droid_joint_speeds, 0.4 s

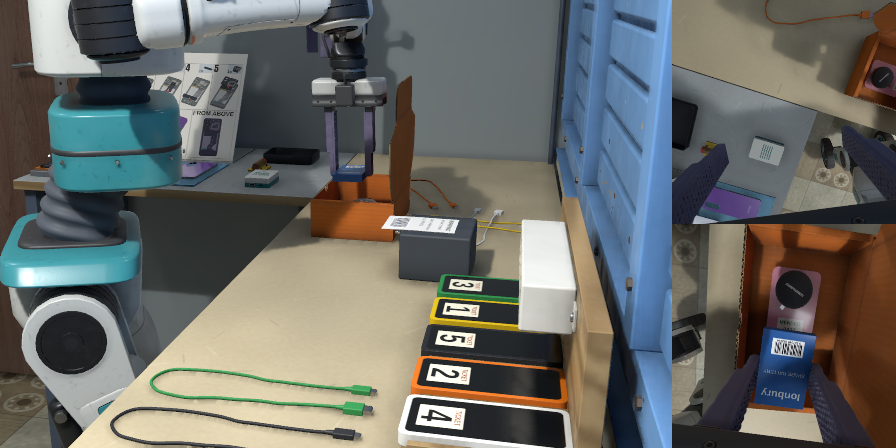R joints 95 -8 -102 70 -83 81 14, 453 96 115, 3 -2 -100, 89 -46 4, 54. L joints 135 60 -123 82 -70 99 -162, 466 427 308, 0 0 -100, 0 -100 0, 128. Torso joints 374. Base. Camera 69 -1336 441, 23 93 -28, 97 -24 0

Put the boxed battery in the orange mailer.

[-0.05, -0.10, -0.02, -0.18, -0.01, 0.00, -0.10, 0.66, 0.00, 0.00, 0.00, 0.00, 0.00, 0.00, 0.00, 0.00, 0.000, 0.000, 0.000, 0.000]
